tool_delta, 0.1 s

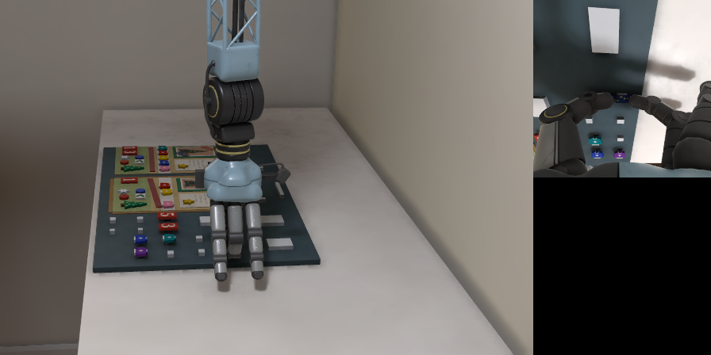R -44 671 1450, 1 100 -2, 14 -2 -99, 23, tips 0 -26 158, 30 124 158, 0 21 159, -30 122 159. Camera 1542, 1 34 94, 100 -3 0

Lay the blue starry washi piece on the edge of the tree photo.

R500500500500500500498t500502500i500501499m500501501r500503497
